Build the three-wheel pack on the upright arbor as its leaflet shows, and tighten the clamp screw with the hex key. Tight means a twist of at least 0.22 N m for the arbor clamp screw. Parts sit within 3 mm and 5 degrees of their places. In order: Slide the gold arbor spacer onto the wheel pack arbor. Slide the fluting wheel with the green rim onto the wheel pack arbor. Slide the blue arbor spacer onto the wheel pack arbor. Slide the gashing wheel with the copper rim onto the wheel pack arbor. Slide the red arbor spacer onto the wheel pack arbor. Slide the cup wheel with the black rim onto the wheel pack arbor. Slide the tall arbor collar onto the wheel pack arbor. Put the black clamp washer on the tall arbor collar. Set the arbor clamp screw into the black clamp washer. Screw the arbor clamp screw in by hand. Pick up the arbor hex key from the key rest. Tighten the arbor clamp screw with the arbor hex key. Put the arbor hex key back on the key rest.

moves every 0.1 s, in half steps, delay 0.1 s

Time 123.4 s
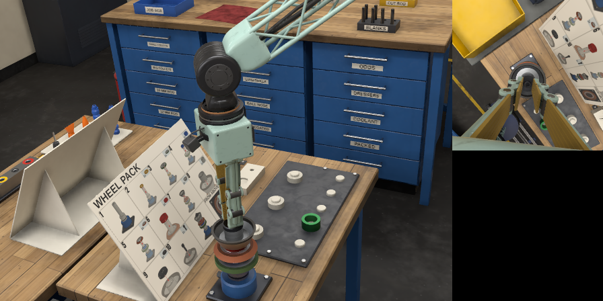C531 R487696506500600500459500591023e593561518

R500500500500414500500
R500500500500416500500
R500500500500416500500
R500500500500414500500
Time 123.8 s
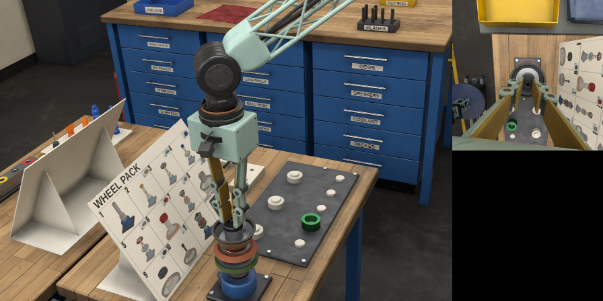C531 R487696506500600500414500551023e593561518

R500500500500414500500
R500500500500414500500
R500500500500416500500
R500500500500416500500
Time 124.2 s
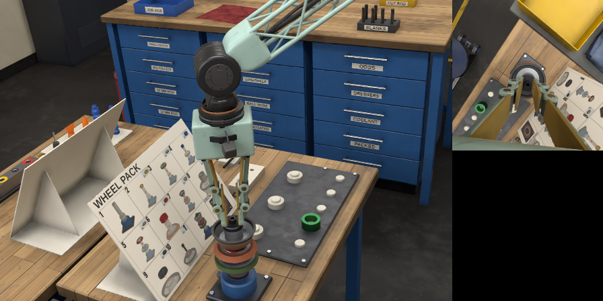C531 R487696506500600500400500499023e593561518

R500500500500416500500
R500500500500416500500
R500500500500416500500
R500500500500416500500
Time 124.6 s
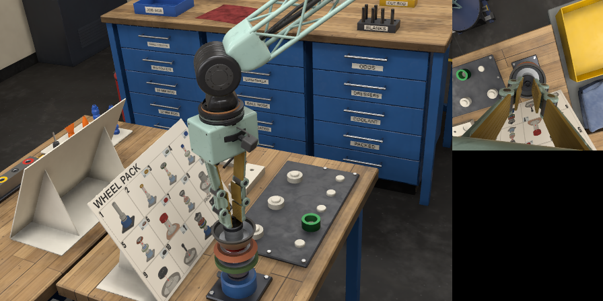C531 R487696506500600500424500435023e593561518

R500500500500414500500
R500500500500414500500
R500500500500416500500
R500500500500416500500
